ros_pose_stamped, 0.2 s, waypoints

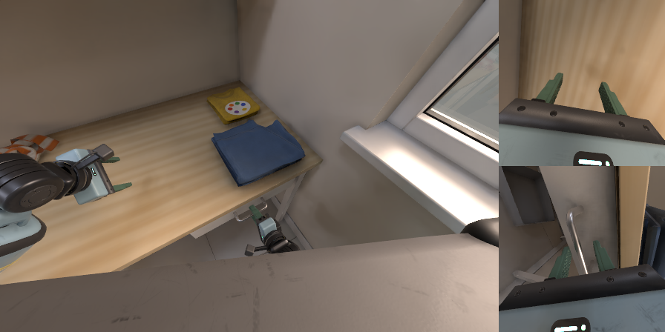R 401 -46 694, 84 36 -41, 38 16 91, 42. L 476 329 913, 61 -2 -79, -75 -33 -57, 68. Base. Head -6 54. Camera 185 -7 1303, 58 -6 -81, -10 -100 0
right_pose: {position: {x: 0.4008, y: -0.0458, z: 0.6940}, orientation: {x: 0.465, y: 0.700, z: 0.454, w: 0.296}}
right_gripper: {position: 0.0420}
left_pose: {position: {x: 0.4756, y: 0.3289, z: 0.9129}, orientation: {x: -0.771, y: 0.550, z: -0.268, w: 0.176}}
left_gripper: {position: 0.0684}
base: {forward: 0.0000, left: 0.0000, turn_left: 0.000}
head: {pan: -0.100, tilt: 0.949}

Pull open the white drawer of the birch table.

right_pose: {position: {x: 0.4090, y: -0.0416, z: 0.6887}, orientation: {x: 0.463, y: 0.699, z: 0.456, w: 0.298}}
left_pose: {position: {x: 0.4757, y: 0.3291, z: 0.9134}, orientation: {x: -0.769, y: 0.552, z: -0.269, w: 0.178}}
base: {forward: -0.0001, left: 0.0000, turn_left: 0.000}
